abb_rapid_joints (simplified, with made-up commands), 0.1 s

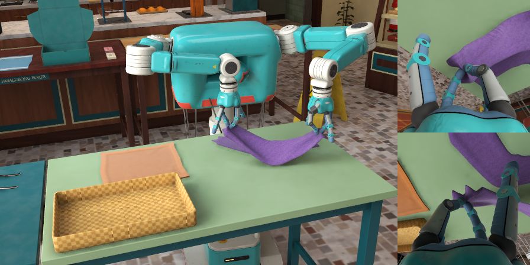R joints 96 38 -80 110 96 -82 52, 379 -57 887, -1 0 -100, 77 64 -1, 0, tips 0 -4 124, 85 0 117, 0 9 124, -85 0 117. L joints 92 57 -86 95 -81 80 -28, 502 224 882, 0 1 -100, 12 -99 -1, 0, tips 0 7 123, 76 0 122, 0 -6 122, -75 0 122. Torso joints 359. Base. Camera 1787 -373 1487, -91 13 -40, 16 99 -4
T_ROB_R: MoveAbsJ [95.9,37.6,-79.9,110.0,96.1,-82.3,51.6], v10, fine, tool0;
T_ROB_R: g_MoveTo 0.0;
T_ROB_R: Set_thumb [0.0,-3.8,123.9];
T_ROB_R: Set_index [85.2,0.0,117.4];
T_ROB_R: Set_middle [0.0,8.8,123.7];
T_ROB_R: Set_ring [-85.2,0.0,117.4];
T_ROB_L: MoveAbsJ [92.3,56.5,-85.5,94.5,-81.0,80.1,-27.5], v10, fine, tool0;
T_ROB_L: g_MoveTo 0.0;
T_ROB_L: Set_thumb [0.0,6.9,122.9];
T_ROB_L: Set_index [76.3,0.0,121.6];
T_ROB_L: Set_middle [0.0,-6.3,122.4];
T_ROB_L: Set_ring [-75.2,0.0,121.7];
Set_torso [359.3];
Set_base [0.0,0.0,0.0];

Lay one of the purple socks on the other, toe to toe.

T_ROB_R: MoveAbsJ [94.1,38.7,-81.0,119.3,93.4,-80.9,57.2], v400, fine, tool0;
T_ROB_R: Set_thumb [0.0,23.8,101.2];
T_ROB_R: Set_index [85.8,0.0,117.2];
T_ROB_R: Set_middle [0.0,-28.8,90.3];
T_ROB_R: Set_ring [-85.9,0.0,117.2];
T_ROB_L: MoveAbsJ [91.6,60.2,-86.7,107.0,-83.0,77.5,-16.7], v500, fine, tool0;
T_ROB_L: g_MoveTo 0.6;
T_ROB_L: Set_thumb [0.0,-18.8,103.1];
T_ROB_L: Set_index [75.8,0.0,121.8];
T_ROB_L: Set_middle [0.0,25.7,92.7];
T_ROB_L: Set_ring [-75.5,0.0,121.6];
Set_base [0.1,0.0,0.0];
